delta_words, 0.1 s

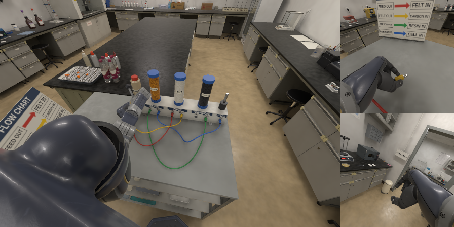R 525 430 -292, 35 84 -42, 17 -50 -85, 15, tips 15 26 124, 15 69 126, 7 43 74, -10 40 66, -22 39 59. L -323 638 610, -39 84 37, 69 0 73, 3, tips 16 -35 124, 15 -60 126, 7 -44 63, -10 -42 57, -21 -41 51. Base. Head 39 46. Camera 692, 0 72 69, 100 0 0

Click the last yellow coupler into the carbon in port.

R right 0 open 1t500500501i500500500m500500500r500500500l500500500 L right 16 up 20 near 3 cw 2 tipright 1 close 3t502483494i503518493m500500500r499499499l500499499 B500500500
